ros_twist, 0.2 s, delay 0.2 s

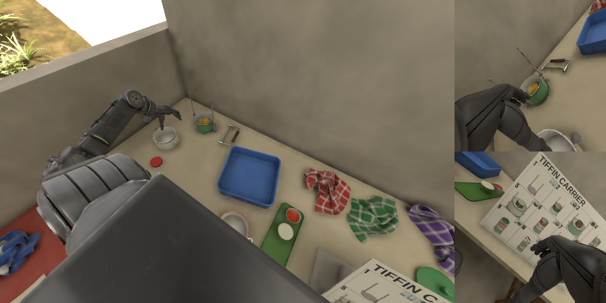R 59 -399 917, 0 0 -100, 100 0 0, 81, tips 13 -10 103, 18 89 104, 3 90 105, -11 90 102, -24 88 86. L 393 575 946, 4 -2 -100, -97 24 -4, 81, tips 12 10 103, 18 -89 104, 4 -90 106, -11 -89 102, -24 -88 86. Base. Head 35 55. Camera 110 42 1475, 47 33 -82, 57 -82 0

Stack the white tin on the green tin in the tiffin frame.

right_twist: {linear: {x: -0.002, y: 0.000, z: 0.000}, angular: {x: 0.00, y: 0.00, z: 0.00}}
right_gripper: {position: 0.081}
right_thumb: {thumb_x: 0.000, thumb_y: 0.000, thumb_z: 0.000}
right_index: {index_x: 0.000, index_y: 0.000, index_z: 0.000}
right_middle: {middle_x: 0.000, middle_y: 0.000, middle_z: 0.000}
right_ring: {ring_x: 0.000, ring_y: 0.000, ring_z: 0.000}
right_little: {little_x: 0.000, little_y: 0.000, little_z: 0.000}
left_twist: {linear: {x: -0.123, y: 0.063, z: -0.003}, angular: {x: 0.02, y: 0.02, z: 0.08}}
left_gripper: {position: 0.081}
left_thumb: {thumb_x: 0.000, thumb_y: 0.000, thumb_z: 0.000}
left_index: {index_x: 0.000, index_y: 0.000, index_z: 0.000}
left_middle: {middle_x: 0.000, middle_y: 0.000, middle_z: 0.000}
left_ring: {ring_x: 0.000, ring_y: 0.000, ring_z: 0.000}
left_little: {little_x: 0.000, little_y: 0.000, little_z: 0.000}
cmd_vel: {linear: {x: 0.000, y: 0.000}, angular: {z: 0.00}}
head: {pan: 0.00, tilt: 0.00}
